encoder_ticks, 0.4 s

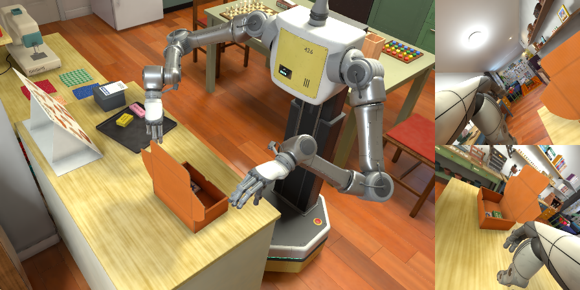R joints 32 62 -36 117 68 -60 1, 601 -262 112, 1 1 -100, 65 76 1, 48, tips 13 19 134, 26 83 136, 7 83 136, -11 44 71. L joints 21 39 -24 125 -4 -65 48, 667 261 243, 62 -1 -79, -79 2 -62, 104, tips 9 10 133, 24 -110 136, 7 -112 135, -11 -113 131. Torso joints 789. Camera 1231 710 1096, -52 -53 -67, -74 68 4
2414,2748,1636,3378,2827,1369,2058,48,13,19,134,26,83,136,7,83,136,-11,44,71,2281,2487,1777,3474,2001,1311,2595,104,9,10,133,24,-110,136,7,-112,135,-11,-113,131,789

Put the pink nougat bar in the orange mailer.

2258,2849,1719,3409,2757,1443,2175,49,13,19,134,26,83,136,7,84,136,-11,44,71,2282,2486,1777,3473,2000,1310,2595,104,9,9,133,24,-112,135,6,-113,136,-11,-113,131,789
